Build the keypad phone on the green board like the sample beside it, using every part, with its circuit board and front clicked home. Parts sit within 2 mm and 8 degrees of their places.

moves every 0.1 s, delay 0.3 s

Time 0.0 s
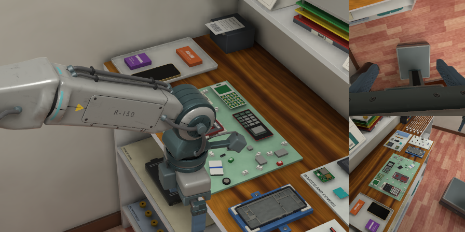C540 R504700424500600500531500405110e430610388

hold
B501500502
B503500507
B507500515
B510500524
B514500532
R500500501 B517501539
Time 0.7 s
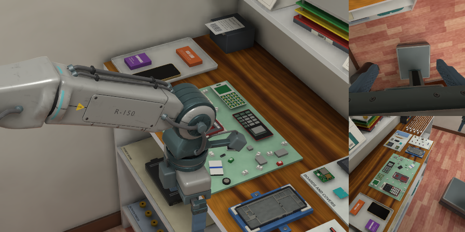C540 R504700425500600500532500405110e431610388

B520501546
B523501552
B525501557
R500500500 B528502563
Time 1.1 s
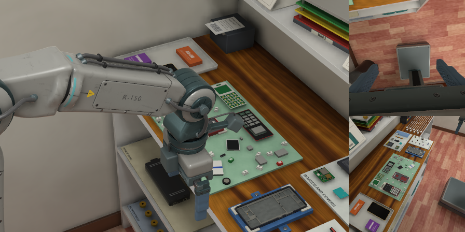C540 R504700439500600500543500410110e436610394

B530502569
B533502573
B534503576
B536503581
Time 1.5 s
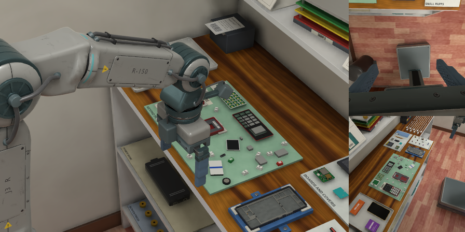C540 R502700457500600500556500417110e441610401

R499500501 B537503583
B538503584
B538503586
B539504588
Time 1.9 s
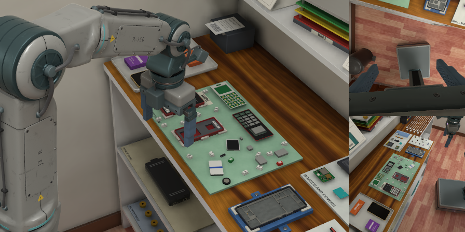C540 R495700484500600500573500432110e447610414

B539504588
B539504587
B538503583
B537503582
